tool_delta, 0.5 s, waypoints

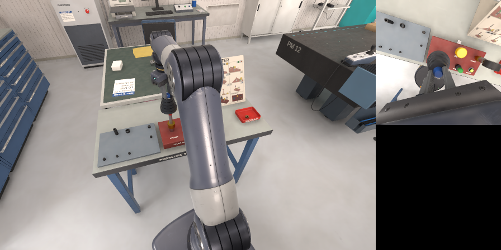R -92 459 618, 0 100 1, 65 0 76, 24. Camera 1552, 0 73 68, 100 0 0

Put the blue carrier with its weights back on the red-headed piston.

R496504507501501502477
